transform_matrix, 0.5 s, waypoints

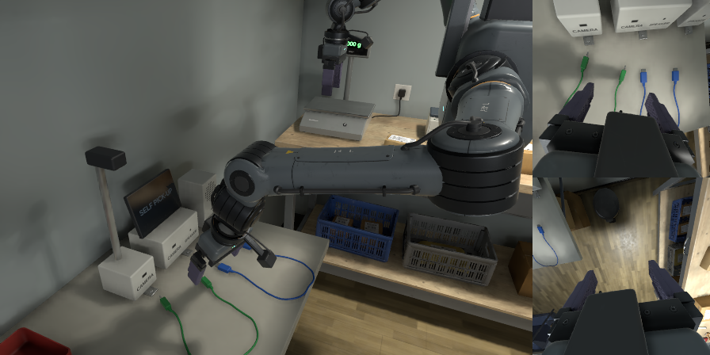R 392 -19 348, 0 0 -100, 0 -100 0, 94. L 477 538 99, 39 -22 -89, -33 -94 9, 94. Base. Camera 169 1040 603, 33 -82 -46, -93 -38 2
right matrix: 1.000 -0.001 0.001 0.392 -0.001 -1.000 -0.002 -0.019 0.001 0.002 -1.000 0.348; gripper: 0.094
left matrix: 0.859 -0.334 0.389 0.477 -0.265 -0.939 -0.221 0.538 0.439 0.087 -0.894 0.099; gripper: 0.094
base: 0.000 0.000 0.000

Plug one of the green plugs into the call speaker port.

right matrix: 1.000 -0.001 0.000 0.391 -0.001 -1.000 -0.001 -0.019 0.000 0.001 -1.000 0.348
left matrix: 0.801 -0.470 0.372 0.501 -0.425 -0.883 -0.201 0.521 0.423 0.003 -0.906 0.075
